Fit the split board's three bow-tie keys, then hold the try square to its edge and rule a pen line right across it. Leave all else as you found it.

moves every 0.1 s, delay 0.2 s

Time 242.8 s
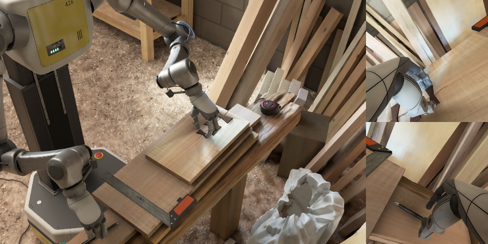C543 R436776422500600500561500421011t517532622i518570624m507547580r489543571e347755479 L519766522499600500422499562029t515472634i526427635m507426635r489456571e496730626

Lt500497500i500504500m500504500
Li500499500m499500500r500500501
Lt501490498i499504499m500504499r500500498
Lt500499500i500501500m500502500r500500499
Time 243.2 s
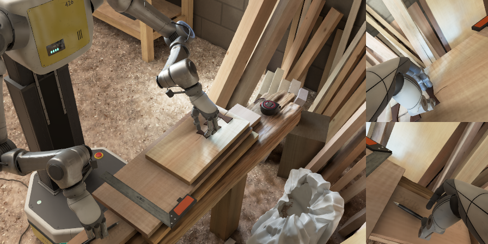C543 R436776422500600500561500421011t517532622i518570624m507547580r489543571e347755479 L519766522499600500422499562026t515471634i525429635m507428635r489456572e496730626

Lt500497500m500502500
Lt500492498i500504499m500504499r500500498
Lt500501500i500499500m500500501r500500501
L499500501t499504501m500499501
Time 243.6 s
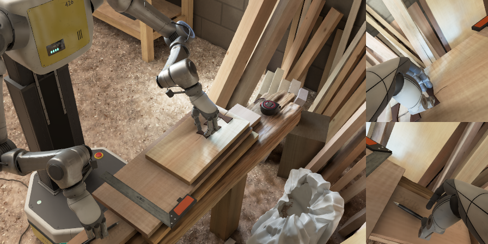C543 R436776422500600500561500421011t517532622i518570624m507547580r489543571e347755479 L519766522499600500422499562020t516467634i525430635m507430635r489456571e496730626

L499504501
L500505500
L500503500
hold
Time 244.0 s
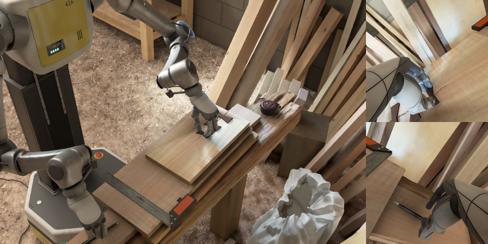C543 R436776422500600500561500421011t517532622i518570624m507547580r489543571e347755479 L519767523499600500422500562022t515469634i525430635m507431635r489456571e495731627

hold
L499493501t499504500i500496500m500494500e505495499
L499485499t499509500i500493500m500489500
L496481487500500501500t498511500i500490501m500488500
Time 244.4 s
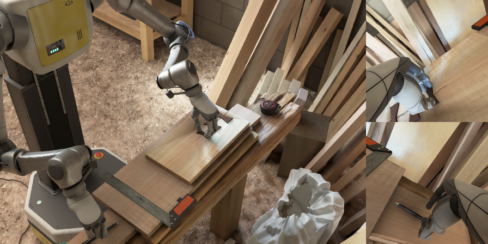C543 R436776422500600500561500421011t517532622i518570624m507547580r489543571e347755479 L519767523499600500422499562024t515470634i525429635m507429635r489456571e496730626

L492483473501500503500t498510500i500490500m500490500
L490490459501500504500
L488497451501500504500
L487500449501499504500
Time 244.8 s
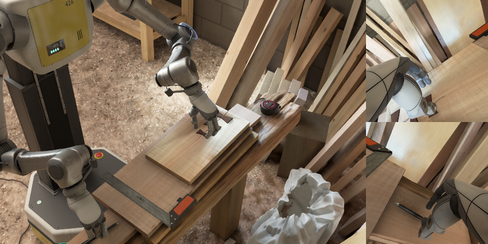C543 R436775422500600500561500421011t517532622i518570624m507547580r489543571e347755479 L517761512495600501422496562048t513481634i525417635m507416635r489456571e499729615

L486501450501500505500e498497447
L487501451500500505500e497494449
L487500450500500505500e495493449
L487501450500500504500
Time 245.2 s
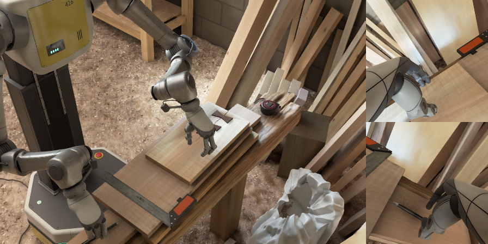C543 R436776421500600500561500421011t517532622i518570624m507547580r489543571e347755479 L511761490488599503422489562050t513482634i525416635m507415635r489456571e498728592

L488501449500500504500
L488501450500499504500
L487501450500499505500
L487501450500500504500
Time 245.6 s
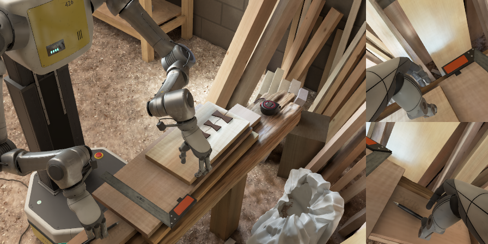C543 R436776421500600500561500421011t517532622i518570624m507547580r489543571e347755479 L505762468481598504423482561050t513482634i525416635m507415635r489456571e494725570

L488501451500500504500
L490505457500499504500
L492510466499499503500
L496514480
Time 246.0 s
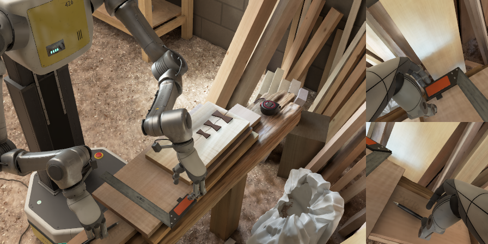C543 R436776421500600500561500421011t517532622i518570624m507547580r489543571e347755479 L500764448474596506424475560050t513482634i525416635m507415635r489456571e485717549

L499515493e493497491
L501510501
L501503502499500500500
L500500502
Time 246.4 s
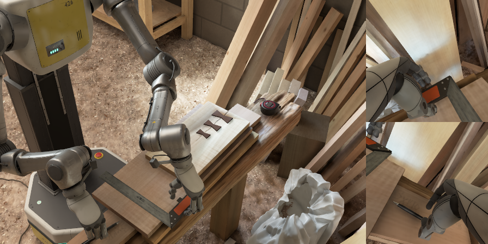C543 R436776421500600500561500421011t517532622i518570624m507547580r489543571e347755479 L499769442473596506424475560050t513482634i525416635m507415635r489456571e481714544

hold
hold
hold
L501499503
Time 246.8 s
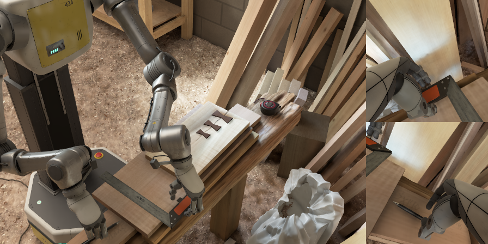C543 R436776421500600500561500421011t517532622i518570624m507547580r489543571e347755479 L499770442472596505424475561050t513482634i525416635m507415635r489456571e481715544

hold
hold
hold
L500505501
L500511501
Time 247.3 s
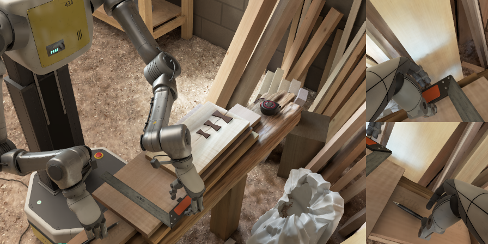C543 R436776421500600500561500421011t517532622i518570624m507547580r489543571e347755479 L499770442472596505424475561050t513482634i525416635m507415635r489456571e481715544

L500514502
L499513502
L499508501
hold
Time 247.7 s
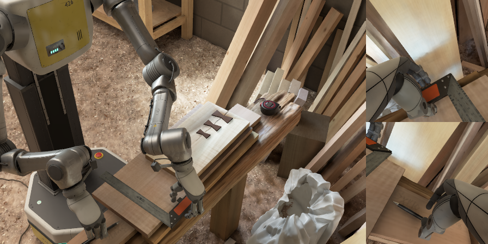C543 R436776421500600500561500421011t517532622i518570624m507547580r489543571e347755479 L499775442472596505424475560050t513482634i525416635m507415635r489456571e480716544

hold
Lt501496500i500501500m500502500
Lt501493500i500504500m500505500
Lt502489500i500508500m500508500
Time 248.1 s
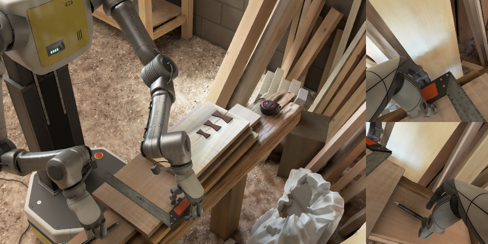C543 R436776421500600500561500421011t517532622i518570624m507547580r489543571e347755479 L499776442472596505424475561050t513483634i525416635m507416635r489456571e479716544

L500499502t502487500i500510500m500510500
Lt502488500i500511500m500511500
Lt500494499i500501500m500502499
Lt501484496i499505499m500506497r500500497
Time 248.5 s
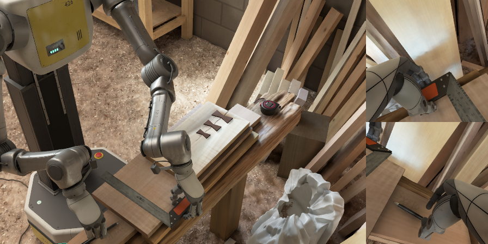C543 R436776421500600500561500421011t517532622i518570624m507547580r489543571e347755479 L499776442472596505424475560038t514477635i526423636m507422636r489456571e479716544

Lt502473492i499509497m499510495
Lt503472491i499511497m499512495r500500497
Lt503471491i499515496m499515495r500500497
L500500502t503471491r500500497
